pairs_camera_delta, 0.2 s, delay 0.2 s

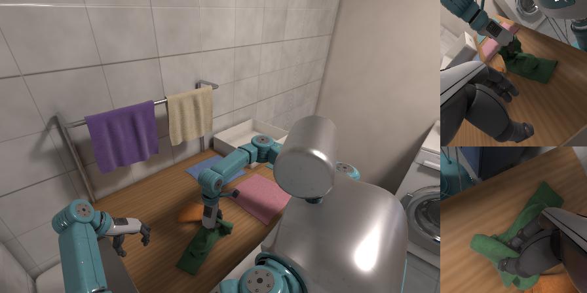R -7 299 860, 30 47 83, -44 84 -32, 5, tips 15 31 126, 21 51 126, 5 52 126. L -269 315 684, 1 86 51, -78 32 -53, 50, tips 15 -14 124, 21 -79 126, 4 -79 125. Base. Camera 762, -1 -86 -51

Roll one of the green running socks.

R: position x=-18 y=+18 z=-10 rotation rx=+2.9 ry=-5.5 rz=-5.1 grip=-5 thumb thumb_x=+1 thumb_y=+13 thumb_z=-3 index index_x=-1 index_y=-8 index_z=-3 middle middle_x=+0 middle_y=-4 middle_z=-2 | L: position x=+0 y=+0 z=+0 rotation rx=+0.0 ry=+0.0 rz=+0.0 grip=+1 thumb thumb_x=+0 thumb_y=+0 thumb_z=+0 index index_x=+0 index_y=-1 index_z=-1 middle middle_x=+0 middle_y=+0 middle_z=+0
